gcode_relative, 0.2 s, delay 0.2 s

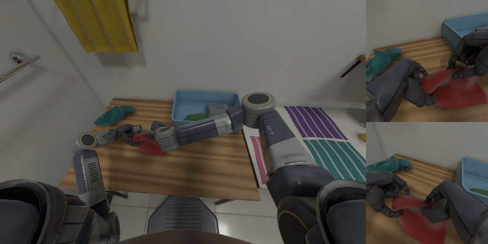R 432 164 88, 2 50 -87, 100 -2 1, 1, tips 15 37 123, 16 60 124, 7 45 62, -10 43 56, -22 42 51. L 431 238 66, 3 -50 -87, -100 -4 -2, 38, tips 15 -10 125, 15 -83 126, 7 -44 73, -10 -40 65, -21 -39 59. Base. Head 0 52. Camera 108 1 616, 61 0 -79, 0 -100 0

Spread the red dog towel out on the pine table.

T1 G91 G1 X0.0 Y0.0 Z0.0 A0.0 B0.0 C0.0 S0.0
T2 G91 G1 X0.0 Y-1.2 Z0.3 A0.0 B0.0 C0.0 S32.3
T2 M100 (thumb) 0.0 -1.8 0.0
T2 M100 (index) 0.0 1.3 0.0
